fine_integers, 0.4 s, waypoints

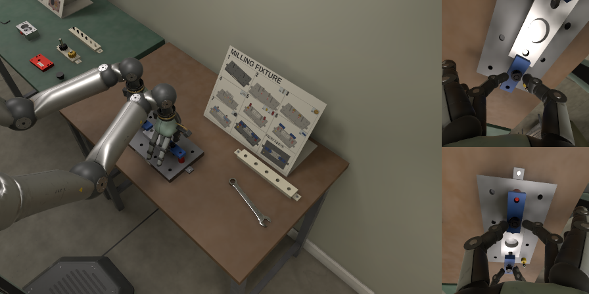R 631 -95 94, -1 0 -100, -98 -19 1, 23, tips 0 -22 145, 23 96 134, 0 20 146, -23 94 135. L 632 66 94, -1 -1 -100, -92 -40 1, 24, tips 0 22 145, 23 -98 133, 0 -20 147, -23 -93 137. Base. Camera 182 -778 1158, 42 42 -81, 70 -71 0
63060,-9453,9366,24211,-19958,-73,2337,0,-2156,14474,2303,9620,13440,0,1951,14618,-2303,9395,13543,63203,6624,9435,26179,-17228,-22,2364,0,2178,14485,2303,-9756,13335,0,-1957,14667,-2303,-9315,13708,0,0,0

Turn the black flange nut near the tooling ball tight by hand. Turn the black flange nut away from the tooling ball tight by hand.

63097,-9472,9399,30552,-7564,-73,2275,0,-2163,14487,2303,10189,12954,0,1926,14611,-2303,10197,12946,63112,6573,9272,31034,-4231,-68,2335,0,2178,14478,2303,-10210,12961,0,-1937,14635,-2303,-10280,12931,-2,-6,4
